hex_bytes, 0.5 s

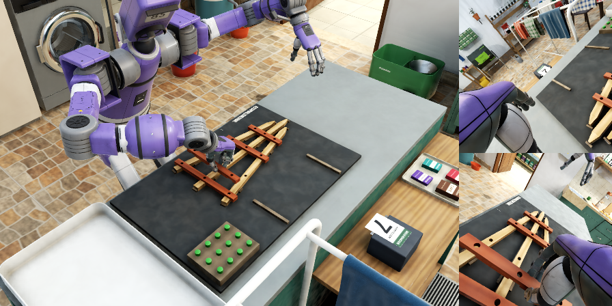R -33 922 1012, 0 100 0, 69 0 72, 15, tips 15 30 124, 24 60 125, 6 60 125, -10 43 56. L 253 778 1363, 0 100 0, -54 0 84, 96, tips 15 12 123, 21 -106 124, 4 -106 125, -13 -107 122. Base. Camera 1007, 0 65 76, 100 0 0

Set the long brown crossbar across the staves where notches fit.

83FAD88967FE7FA7F1FFF800800800800800800800800800800800800800800800800800800000800800800800800800800800800800800800800800800
